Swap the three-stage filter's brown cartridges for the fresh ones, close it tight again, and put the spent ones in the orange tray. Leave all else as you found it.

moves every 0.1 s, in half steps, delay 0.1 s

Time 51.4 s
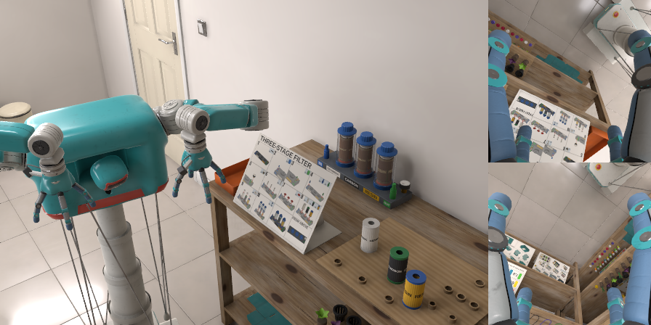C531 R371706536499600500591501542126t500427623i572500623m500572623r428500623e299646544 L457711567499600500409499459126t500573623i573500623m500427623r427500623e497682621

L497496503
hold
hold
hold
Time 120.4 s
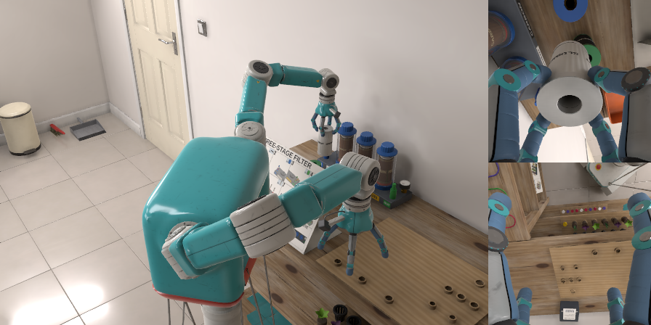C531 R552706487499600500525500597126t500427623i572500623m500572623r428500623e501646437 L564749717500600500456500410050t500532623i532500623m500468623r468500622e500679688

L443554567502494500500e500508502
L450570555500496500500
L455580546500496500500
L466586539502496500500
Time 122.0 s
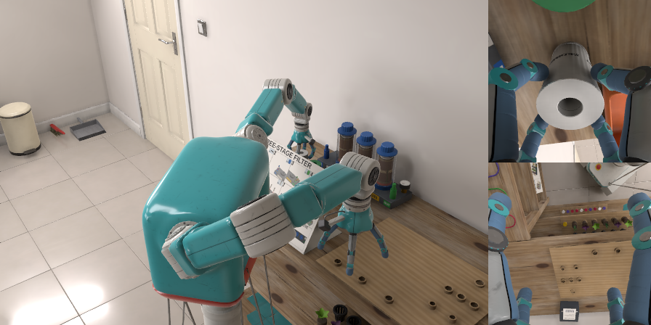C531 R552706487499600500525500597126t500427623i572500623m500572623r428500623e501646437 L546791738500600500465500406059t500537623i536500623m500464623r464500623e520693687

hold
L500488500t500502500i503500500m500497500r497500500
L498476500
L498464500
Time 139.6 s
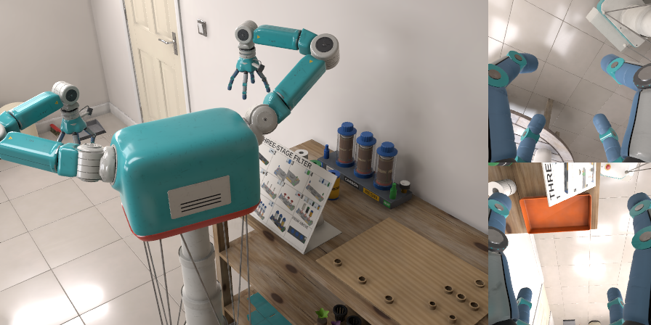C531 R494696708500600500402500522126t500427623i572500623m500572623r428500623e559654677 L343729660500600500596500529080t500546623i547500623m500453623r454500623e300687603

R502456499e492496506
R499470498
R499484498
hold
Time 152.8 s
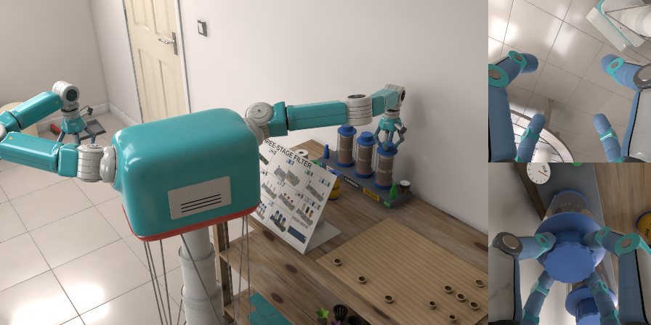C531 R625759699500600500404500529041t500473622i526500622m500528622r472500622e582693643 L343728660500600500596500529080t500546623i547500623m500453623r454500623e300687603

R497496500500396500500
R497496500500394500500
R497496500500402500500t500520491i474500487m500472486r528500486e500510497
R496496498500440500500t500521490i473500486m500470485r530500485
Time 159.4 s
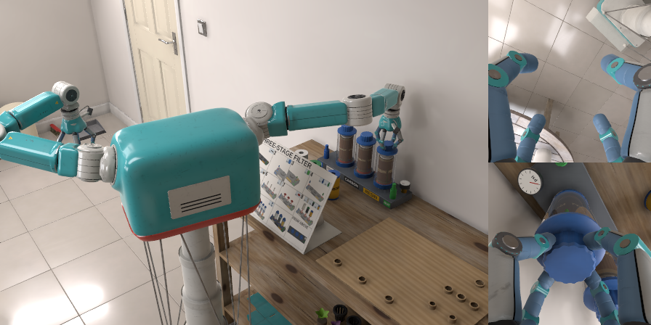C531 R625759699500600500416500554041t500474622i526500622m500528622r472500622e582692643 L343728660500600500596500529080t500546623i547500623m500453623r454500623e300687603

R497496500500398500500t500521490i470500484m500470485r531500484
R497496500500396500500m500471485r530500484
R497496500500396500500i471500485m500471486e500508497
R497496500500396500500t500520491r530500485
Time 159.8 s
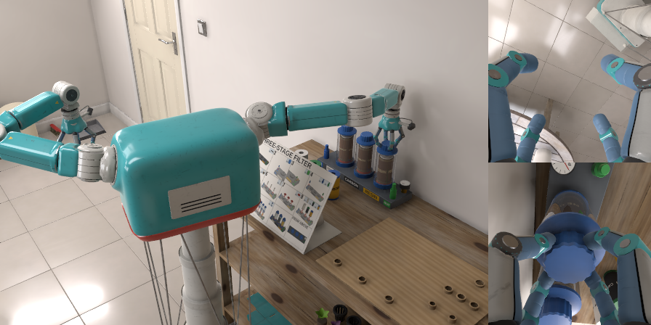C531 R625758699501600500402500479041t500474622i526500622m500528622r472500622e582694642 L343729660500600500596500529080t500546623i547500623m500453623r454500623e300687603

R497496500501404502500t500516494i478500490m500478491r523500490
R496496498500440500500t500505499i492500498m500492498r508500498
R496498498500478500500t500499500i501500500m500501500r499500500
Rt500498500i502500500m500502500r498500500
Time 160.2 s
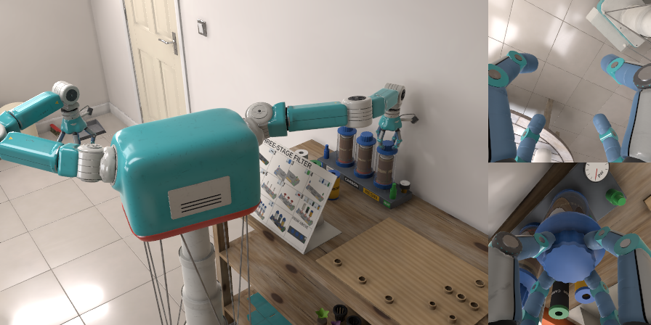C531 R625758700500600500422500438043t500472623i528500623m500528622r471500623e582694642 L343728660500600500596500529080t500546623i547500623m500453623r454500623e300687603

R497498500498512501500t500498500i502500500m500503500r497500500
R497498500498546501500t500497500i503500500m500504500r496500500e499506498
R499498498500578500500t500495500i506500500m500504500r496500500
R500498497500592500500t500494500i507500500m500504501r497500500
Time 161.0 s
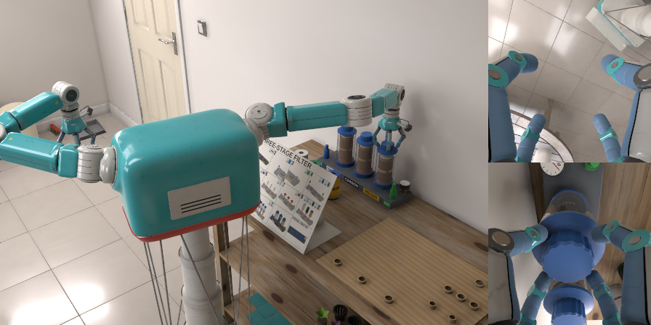C531 R625758700500600500406500535057t500464623i536500623m500535623r465500623e582693643 L343729660500600500596500529080t500546623i547500623m500453623r454500623e300687603

R500498497500596500500
R502498499500596500500
R502498499500594500500e501494504
R500498500500594500500
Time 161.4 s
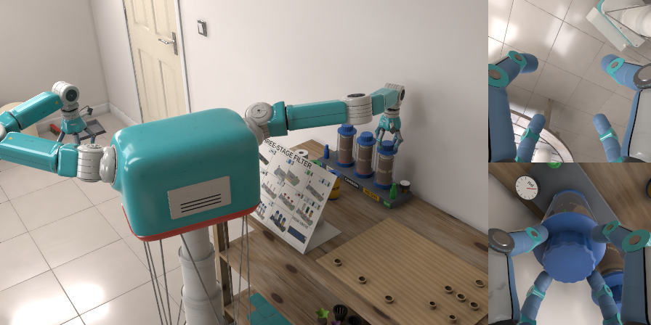C531 R625758700500600500453500588058t500464623i536500623m500535623r465500623e582692643 L343729660500600500596500529080t500546623i547500623m500453623r454500623e300687603

R499498498500588500500e501498502
R499498498500554500500
R500498500501520502500
hold
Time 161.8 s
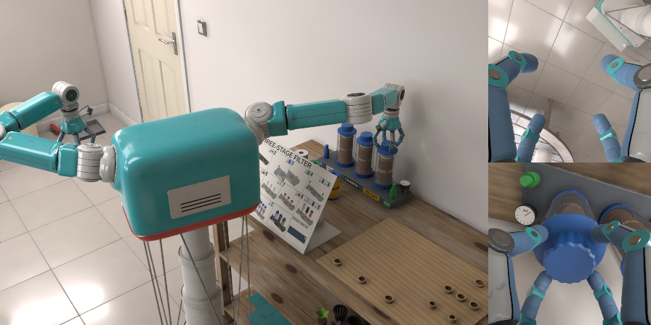C531 R625758699500600500493500600058t500464623i536500623m500535623r464500623e582691643 L343729660500600500596500529080t500546623i547500623m500453623r454500623e300687603

hold
Rt500504500i496500500m500496500r504500500
Rt500505500m500495500
R502498499500498500500t500505500i495500500m500495500r504500500
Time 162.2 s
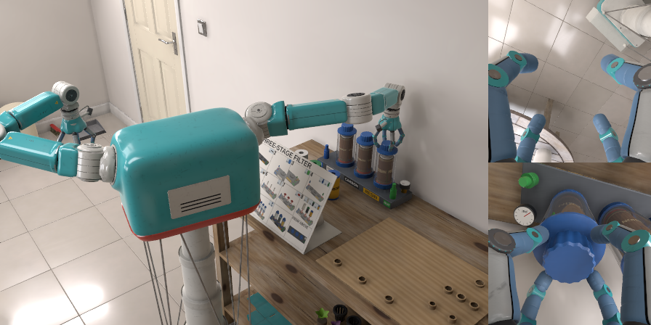C531 R625758700500600500493500600052t500467623i533500623m500533623r467500623e582691643 L343729660500600500596500529080t500546623i547500623m500453623r454500623e300687603

R502498499500492500500t500505500i496500500m500495500r504500500
R500498500500472500500t500505500i496500500m500495500r504500500
R499498498500448500500t500503500i496500500m500499500r504500500
R499498498500424500500t500506498i491500498m500490497r509500498e500508497
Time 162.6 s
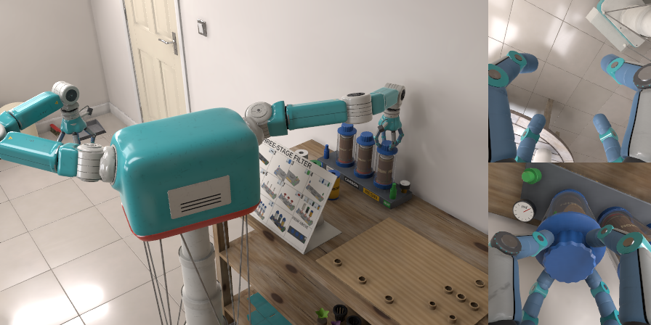C531 R625758699500600500472500596045t500472623i529500623m500530624r470500623e582691643 L343729660500600500596500529080t500546623i547500623m500453623r454500623e300687603

R500496500500408500500t500518492i475500488m500473487r526500488
R500496500502400499500t500527485i465500478m500462476r538500477
R500496500502398499500t500523488i469500483m500466481r533500482e500508493
R499496498500396500500t500521489i472500485m500469483r530500484
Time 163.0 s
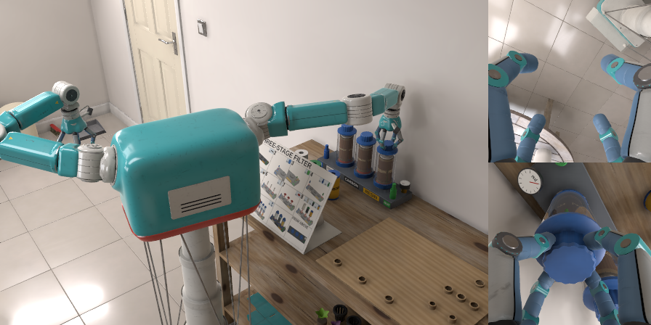C531 R625758699500600500415500553041t500474622i526500622m500528622r472500622e582693642 L343728660500600500596500529080t500546623i547500623m500453623r454500623e300687603

R497496500500398500500t500520490i473500486m500470484r529500485
R497494500500398500500t500520491m500470485e499506496
R497494500500398500500
R497496500500398500500t500521490m500469484r530500484
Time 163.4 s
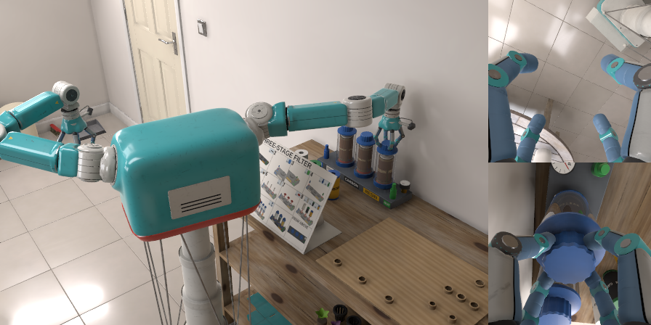C531 R625758699500600500402500480041t500473622i526500622m500528622r472500622e582694642 L343729660500600500596500529080t500546623i547500623m500453623r454500623e300687603

R497496500500402500500t500516493i478500490m500476489r524500489e499508496
R497496500500438500500t500506498i492500497m500491497r509500497
Rt500499500i501500500m500501500r499500500
R496496498t500498500i502500500m500502500r498500500
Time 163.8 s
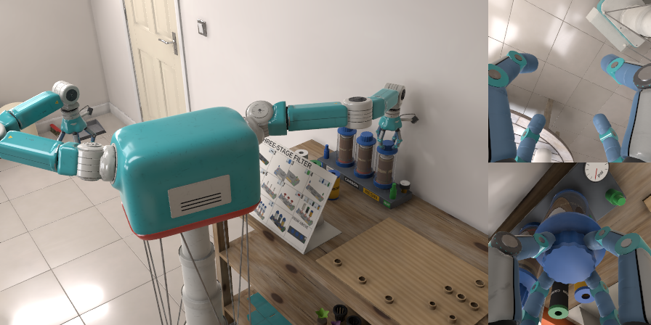C531 R625758700500600500422500438043t500472623i528500622m500528623r471500622e582695642 L343729660500600500596500529080t500546623i547500623m500453623r454500623e300686603

R496496498500512500500t500497500i502500500m500503500r497500500
R499498498500544500500t500497500i503500500m500504500r496500500
R499498498500578500500t500495500i506500500m500505500r496500500
R499498498500592500500i506500500r497500500e500498500
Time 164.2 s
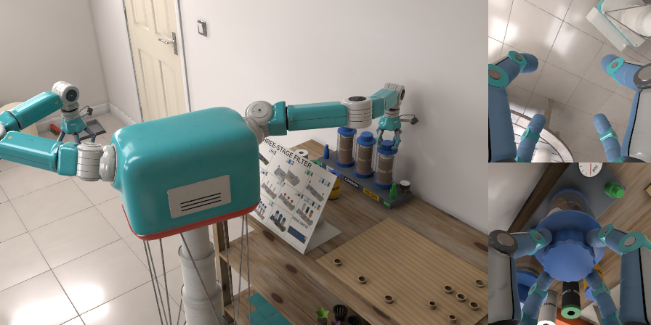C531 R625758699500600500406500465052t500467623i532500622m500532623r467500623e582694642 L343729660500600500596500529080t500546623i547500623m500453623r454500623e300687603

R500498500500594500500m500503500r498500500
R502498499500594500500i502500501
R502496499500594500500r499500501e501494504
R500498500501594502500
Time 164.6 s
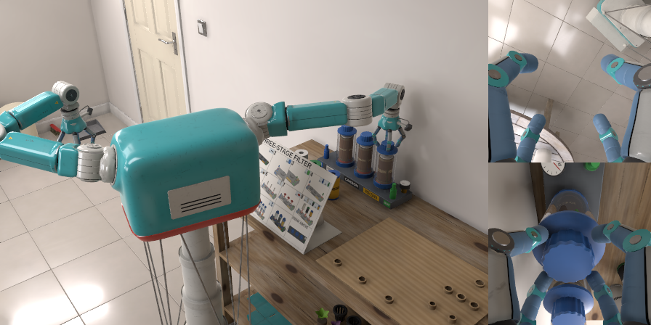C531 R625758699500600500406500534057t500465623i536500623m500535623r465500623e582693642 L343729660500600500596500529080t500546623i547500623m500453623r454500623e300687603

R500498500501594502500e500500500
R502498499500594500500
R500498497500594500500
R499498498498594501500e500496503
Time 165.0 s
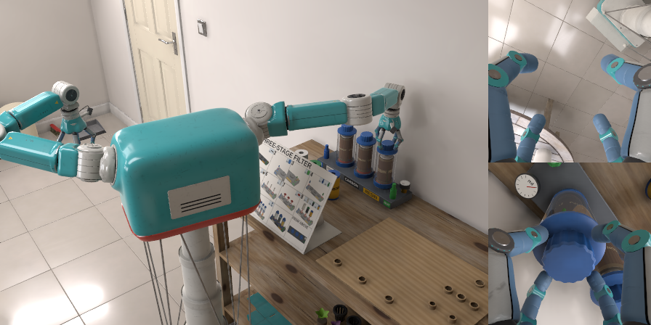C531 R625758699500600500451500587057t500465623i536500623m500535623r464500623e582691643 L343729660500600500596500529080t500546623i547500623m500453623r454500623e300687603

R500496500500588500500t500503501i495500500m500497501r505500500
R501498502500556500500t500504501m500496501r506500500
R502498499500520500500t500505500i495500500m500496500r506500500
R500498500500500500500t500506500i495500500m500495500r506500500
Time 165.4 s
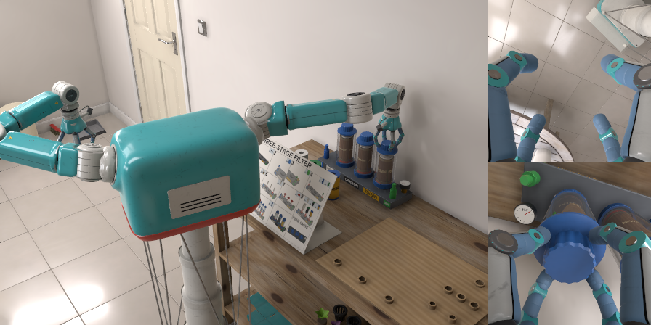C531 R625758700500600500492500600051t500468623i532500623m500532623r469500624e582691643 L343729660500600500596500529080t500546623i547500623m500453623r454500623e300687603

R499498498500490500500t500501500i499500500m500498500r502500500
R499498498500472500500t500509497i487500496m500487496r514500495
R499498498500450500500t500518492i475500488m500474488r527500487e502508499
R500496500500424500500t500523489i468500483m500467482r535500481
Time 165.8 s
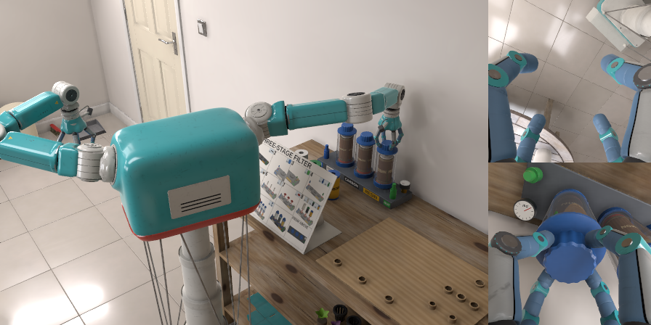C531 R625758699500600500472500596042t500473622i527500622m500529623r471500623e582691643 L343729660500600500596500529080t500546623i547500623m500453623r454500623e300687603

R500496500500406500500t500520490i471500484m500469484r533500482e499510496
R497496500500400500500i471500485r532500483
R497494500500398500500t500519491m500470485
R497494500500398500500e500506497
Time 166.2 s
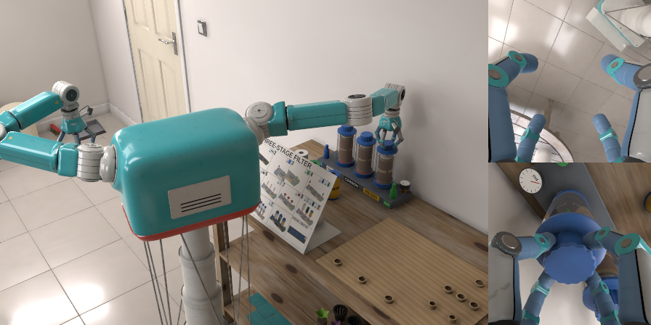C531 R625758699500600500415500552041t500473622i527500622m500528622r472500623e582692643 L343728660500600500596500529080t500546623i547500623m500453623r454500623e300687603

R497496500500398500500
R497496500500398500500
R497496500500398500500e499510496
R496496498500400500500
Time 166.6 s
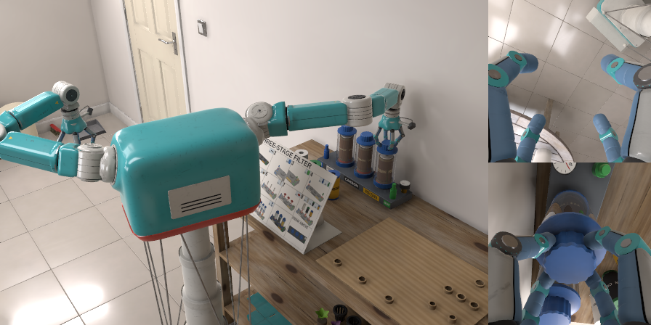C531 R625758700501600500402500478041t500473622i527500622m500528622r472500623e582694642 L343729660500600500596500529080t500546623i547500623m500453623r454500623e300687603

R496496498500406500500t500515494i477500490m500476490r525500489
R496496498500438500500t500505498i492500497m500492497r509500497
Rt500499500i501500500m500501500r499500500
Rt500498500i502500500m500502500r498500500
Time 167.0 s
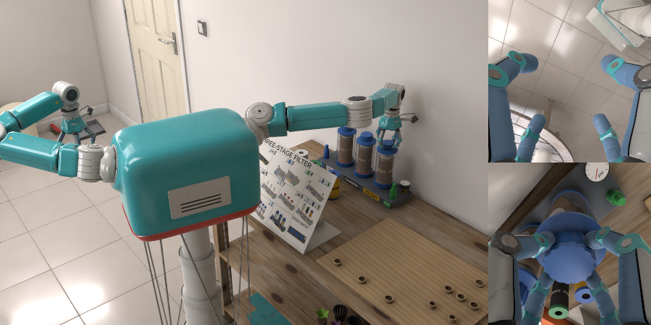C531 R625758700501600500422501437044t500472622i528500622m500529622r471500623e582694642 L343728660500600500596500529080t500546623i547500623m500453623r454500623e300687603

R498496497498512501500t500498500i502500500m500503500r497500500
R499498498498544501500t500497500i503500500m500504500r496500500e500502503
R499498498500576500500t500495500i505500500m500505500r495500500
R500498497500592500500t500495500
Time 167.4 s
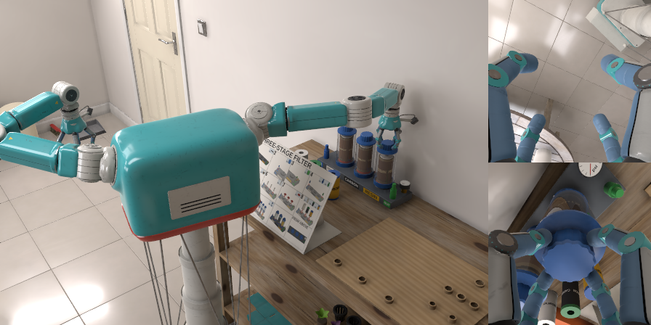C531 R625758700500600500407500464052t500467623i532500622m500533622r467500623e582694642 L343729660500600500596500529080t500546623i547500623m500453623r454500623e300687603

R502498499500594500500t500497500e499500498
R500498500500594500500
R500498500500594500500i501500501m500501501
R500498500500592500500e500494503
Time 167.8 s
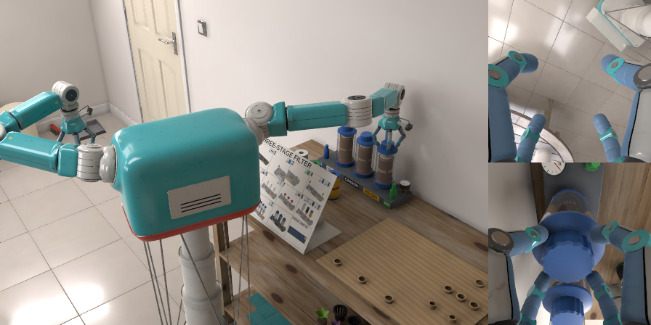C531 R625758700500600500406500533057t500464623i535500623m500535623r465500623e582693642 L343729660500600500596500529080t500546623i547500623m500453623r454500623e300687603

R500498500500592500500
R502496499500594500500e499498498
R502496499500594500500
R500498497501594502500
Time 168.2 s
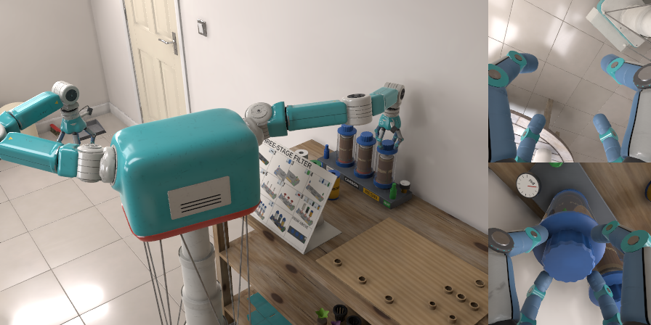C531 R625758700500600500450500586058t500464623i535500623m500536623r465500623e582692643 L343728660500600500596500529080t500546623i547500623m500453623r454500623e300687603

R499498498500586500500t500503501i495500500m500495500r504500500e501498502
R500498500500554500500t500509501i494500500r505500500
R500498500500520500500t500504500i494500500m500494500r505500500
R500498500500502500500t500506500i495500500m500494500r505500500
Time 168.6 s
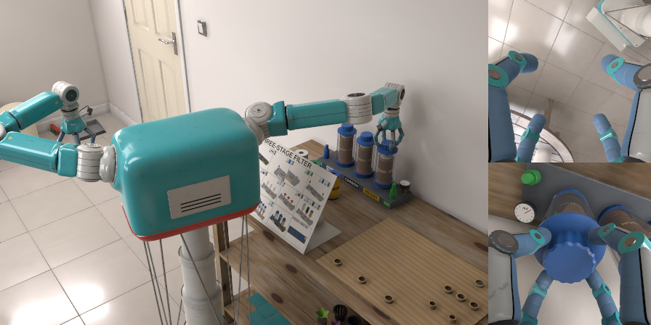C531 R625758699500600500489500599048t500470623i530500623m500531623r469500623e582691643 L343729660500600500596500529080t500546623i547500623m500453623r454500623e300687603

R500498500500490500500t500501500i499500500m500498500r502500500
R500498500500470500500t500509497i488500496m500488496r512500496
R500498500500448500500t500519492i474500488m500474488r525500489
R500498500500426500500t500524488i468500482m500468482r532500483e499508496
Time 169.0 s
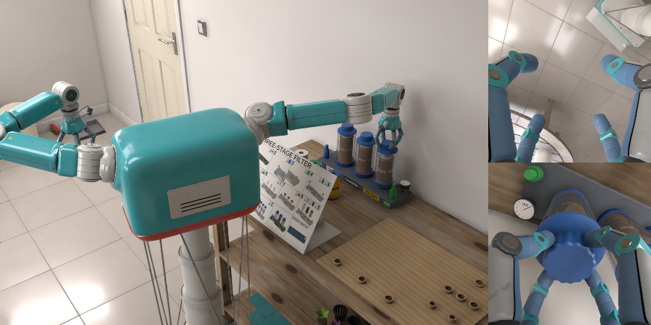C531 R625758700500600500468500595042t500473623i527500623m500528623r471500622e582691643 L343729660500600500596500529080t500546623i547500623m500453623r454500623e300687603

R499496498500408500500t500521490i472500485m500471485r529500486
R499496498500402500500t500519491i474500487m500473487r527500487
R500496500500400500500e500504500
R500496500500400500500r527500488
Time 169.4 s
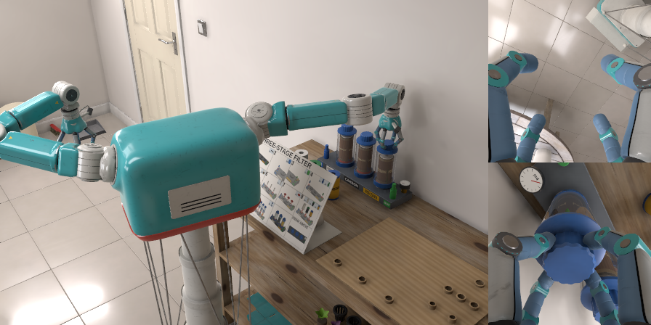C531 R625758699500600500414501551041t500473622i526500622m500528622r472500622e582692643 L343729660500600500596500529080t500546623i547500623m500453623r454500623e300687603

R497496500501400502500e502510499
R497496500501400502500
R497496500500400500500
R497496500500400500500e499504498
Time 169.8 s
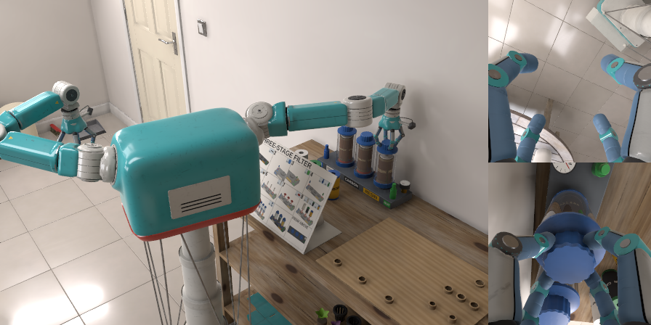C531 R625758699500600500402500478041t500473622i526500622m500528622r472500622e582693642 L343728660500600500596500529080t500546623i547500623m500453623r454500623e300687603

R497496500500406500500
R497496500500440500500
hold
hold
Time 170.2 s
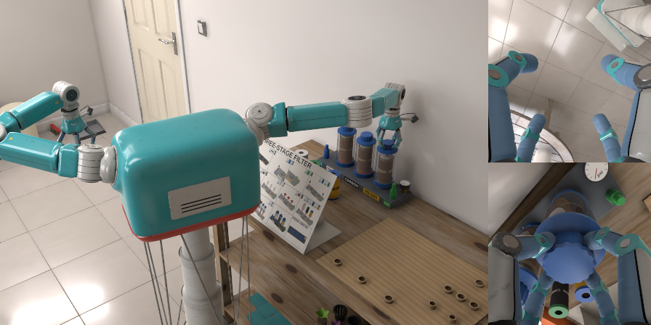C531 R625758700500600500422500438041t500473622i526500622m500528622r472500622e582694642 L343728660500600500596500529080t500546623i547500623m500453623r454500623e300687603

hold
R496496498500500500500t500510496i486500495m500486495r514500495
Rt500499500i499500500m500499500r501500500
R496496498500502500500t500499500i501500500m500501500r499500500
R497498500498512501500t500498500i502500500m500503500r498500500
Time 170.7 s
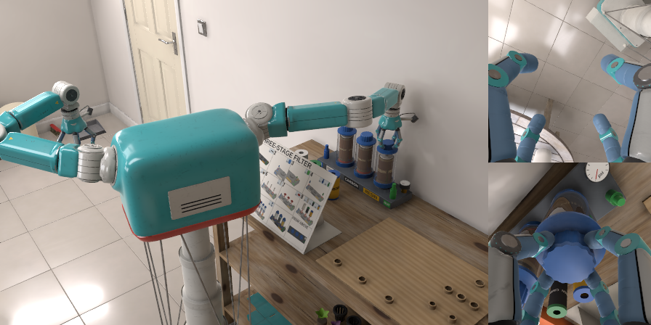C531 R625757700501600500422500438045t500471623i529500623m500529623r470500623e582694642 L343729660500600500596500529080t500546623i547500623m500453623r454500623e300687603

R499498498498550501500t500498500i503500500m500504500r497500500e499506498
R499498498500590500500t500495500i506500500m500505500r495500500
R499500498500606500500t500494500m500504500
R500498497500610500500m500503500e500496500
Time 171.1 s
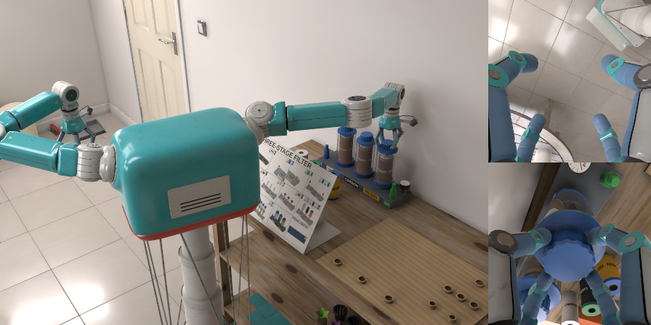C531 R625758699500600500401500489054t500466623i534500623m500534623r466500623e582693642 L343729660500600500596500529080t500546623i547500623m500453623r454500623e300687603

R502496499500610500500t500499500
R500498500500610500500e500500500
R500498500500608500500
R502498499500608500500
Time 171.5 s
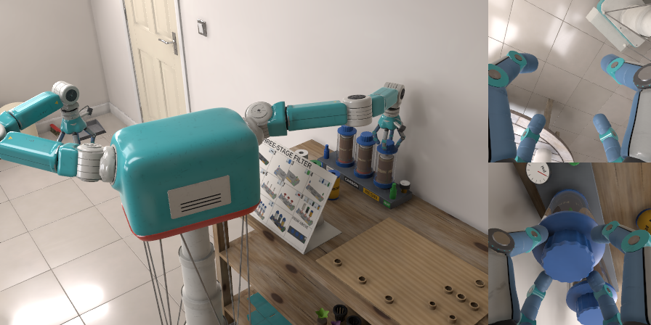C531 R625758700500600500424500565057t500464623i535500623m500535623r465500623e582693642 L343728660500600500596500529080t500546623i547500623m500453623r454500623e300687603

R502498499500610500500e500494503
R500498500500602500500t500504500i496500500m500496500r503500500
R499498498501564502500t500505500i495500500r504500500
R500496500501524502500m500496500
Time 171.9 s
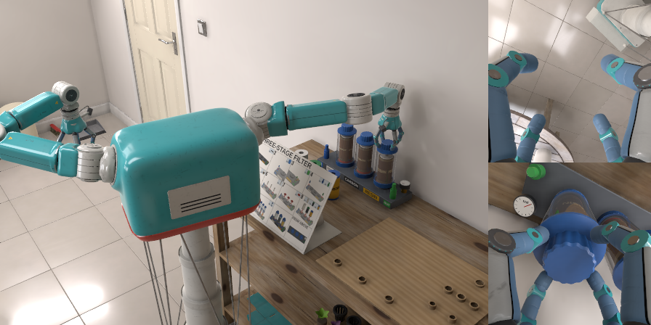C531 R625758700500600500482500598052t500468623i533500623m500533623r467500623e582691643 L343729660500600500596500529080t500546623i547500623m500453623r454500623e300687603

R502496499500502500500t500505500i495500500m500496500r504500500
R500498500500490500500t500504500i495500500m500496500r504500500
R500498500500470500500m500496500r504500500
R499498498500450500500t500506498i492500497m500492498r508500498e502508499
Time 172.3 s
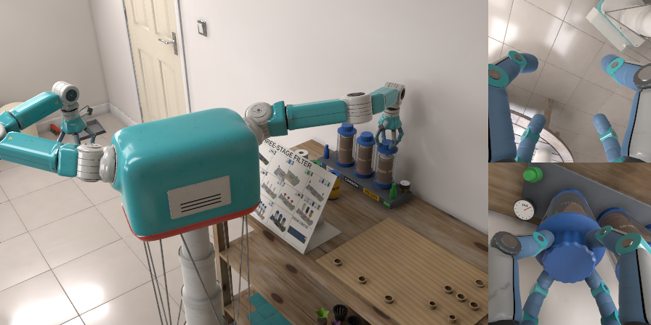C531 R625757700500600500474500597045t500471623i528500623m500530623r470500623e582691643 L343729660500600500596500529080t500546623i547500623m500453623r454500623e300687603

R499498498500428500500t500518492i475500488m500474489r526500489
R500498500500414500500t500528485i463500477m500462477r538500477
R500498500500408500500t500525487i467500481m500465480r535500480e501508502
R500496500500404500500t500523489i469500483m500468482r533500482
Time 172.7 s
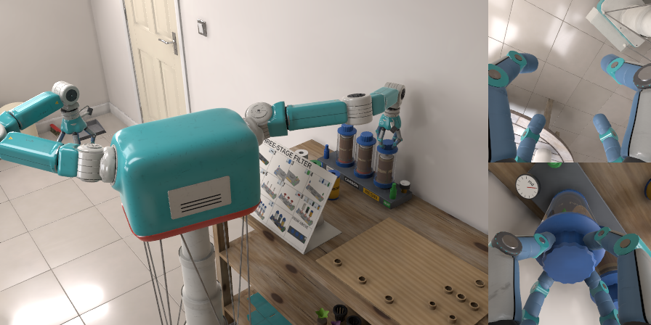C531 R625758699500600500424500565041t500473622i526500622m500527622r472500622e582692643 L343728660500600500596500529080t500546623i547500623m500453623r454500623e300687603

R500496500500404500500t500521490i471500485m500470484r531500484
R497496500502406499500i472500485m500471485r530500485e502506496
R497496500502406499500t500520491i473500486m500472486r529500486
R497496500500404500500i473500487r528500486
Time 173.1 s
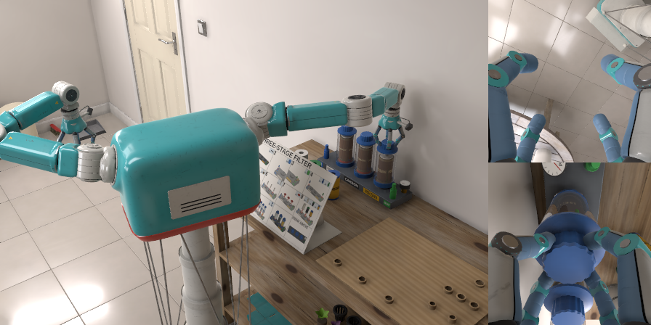C531 R625757699500600500400500499041t500473622i526500622m500527622r472500622e582693642 L343729660500600500596500529080t500546623i547500623m500453623r454500623e300687603

R497496500500404500500t500519491i474500487e500508497
R497496500500412500500
R497492500500446500500
R497488500500480500500
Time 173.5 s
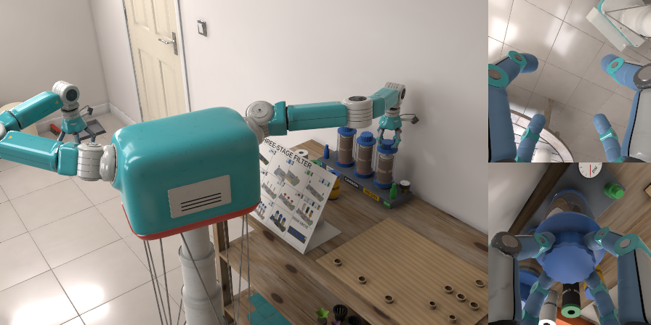C531 R625757699500600500418500443041t500473622i526500622m500527622r472500622e582694642 L343729660500600500596500529080t500546623i547500623m500453623r454500623e300687603

hold
hold
hold
R497494500
R497498500
